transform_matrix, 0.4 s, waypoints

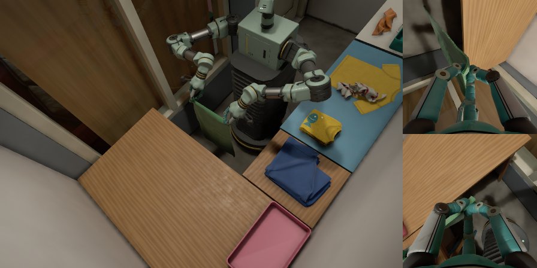R 530 -138 1049, 57 -10 -81, -78 -37 -50, 2, tips 0 -9 147, -3 6 143, -10 1 149. L 528 121 1050, 49 -32 -81, 81 50 29, 0, tips 0 4 148, 10 -7 148, -6 -3 147. Base. Camera 982 599 2204, -24 -41 -88, -66 73 -16
right matrix: 0.248 -0.782 0.572 0.530 -0.925 -0.367 -0.100 -0.138 0.288 -0.504 -0.814 1.049; gripper: 0.002; thumb: 0.000 -0.009 0.147; index: -0.003 0.006 0.143; middle: -0.010 0.001 0.149
left matrix: -0.314 0.813 0.491 0.528 0.801 0.504 -0.323 0.121 -0.510 0.292 -0.809 1.050; gripper: 0.000; thumb: 0.000 0.004 0.148; index: 0.010 -0.007 0.148; middle: -0.006 -0.003 0.147
base: 0.000 0.000 0.000

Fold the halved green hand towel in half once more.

right matrix: 0.247 -0.781 0.574 0.527 -0.925 -0.366 -0.100 -0.138 0.288 -0.507 -0.813 1.050; gripper: 0.038; thumb: 0.000 0.020 0.127; index: -0.025 -0.014 0.119; middle: 0.029 -0.016 0.115
left matrix: -0.313 0.812 0.492 0.526 0.801 0.504 -0.322 0.121 -0.510 0.294 -0.809 1.051; gripper: 0.043; thumb: 0.000 -0.027 0.125; index: -0.026 0.015 0.115; middle: 0.028 0.016 0.115
base: 0.009 0.000 0.000
